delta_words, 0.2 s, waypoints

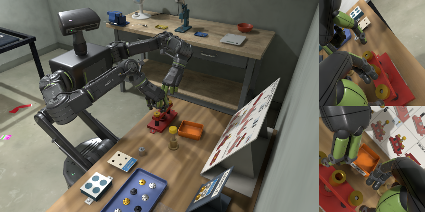R -13 640 870, 2 100 2, 97 -1 -24, 36, tips 15 21 125, 24 73 125, 6 72 126, -10 40 66, -22 39 60. L 44 642 978, 0 100 0, 53 0 85, 36, tips 15 -21 124, 23 -72 126, 6 -73 125, -10 -40 66, -21 -39 60. Base. Camera 761, 0 59 81, 100 0 0

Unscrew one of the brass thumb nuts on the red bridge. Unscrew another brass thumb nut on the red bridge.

R left 4 down 1 away 6 tipnear 1 ccw 3 tipleft 1 close 1t500500499i500500500m500500499r500500500l500500499 L right 0 open 1t501501500i500500500m500500500r500500501l501500499 B500500500
